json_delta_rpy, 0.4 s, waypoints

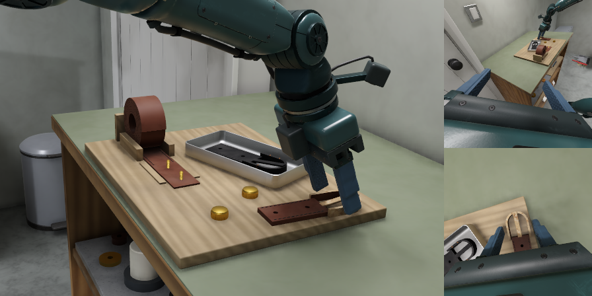R 500 -535 38, 37 -10 -93, -25 -97 0, 60. L 352 161 217, 49 -80 -33, -85 -36 -38, 110. Base. Camera -15 -941 329, 59 73 -35, 78 -62 4

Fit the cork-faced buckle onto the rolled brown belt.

{"right": {"position": {"x": -0.6, "y": -0.2, "z": -4.1}}, "left": {"position": {"x": 0.0, "y": 0.2, "z": 0.0}}}
